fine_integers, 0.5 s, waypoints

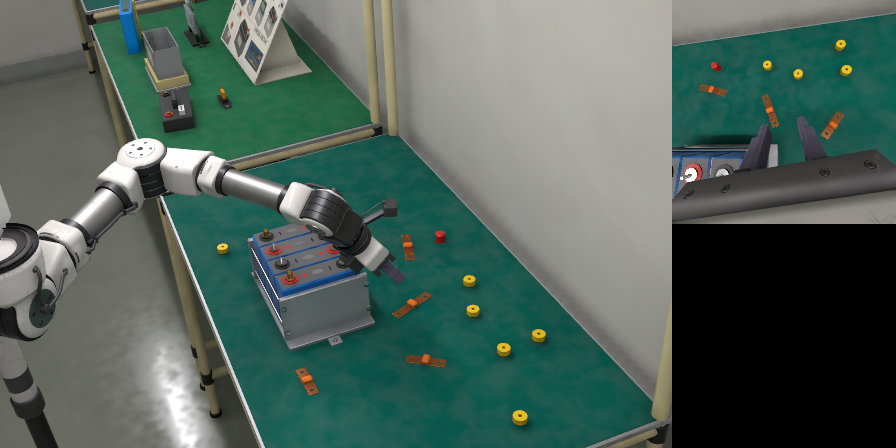R 841 216 153, 49 28 -82, 47 -88 -1, 37. Base. Camera 771 -1079 1160, -1 82 -57, 100 -4 -8
84125,21633,15347,-27748,-6912,-8548,3681,0,0,0

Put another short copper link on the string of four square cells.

87856,14978,7416,-30251,1700,-9407,3681,0,-1,0
